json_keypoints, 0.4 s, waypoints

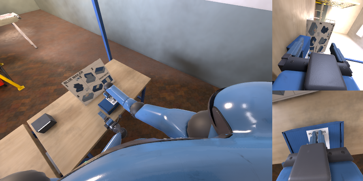R 622 94 86, 24 17 -96, 58 -81 0, 9. L 424 171 122, 81 57 -10, 8 5 100, 94. Base. Head -17 56. Camera 97 -21 881, 53 -16 -83, -29 -96 0
{"right": {"points": [592.8, 73.7, 200.4, 613.5, 105.5, 85.7, 630.2, 82.1, 85.8]}, "left": {"points": [326.8, 102.2, 134.1, 429.1, 173.8, 179.0, 419.7, 168.1, 65.9]}, "base": [0.0, 0.0, 0.000], "head": [-0.299, 0.978]}

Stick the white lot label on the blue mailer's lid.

{"right": {"points": [583.3, 55.3, 233.1, 603.6, 87.1, 118.2, 620.7, 63.2, 118.4]}, "left": {"points": [327.3, 102.4, 133.8, 429.7, 174.0, 178.7, 420.2, 168.2, 65.6]}, "base": [-0.1, 0.0, 0.000], "head": [-0.296, 0.978]}
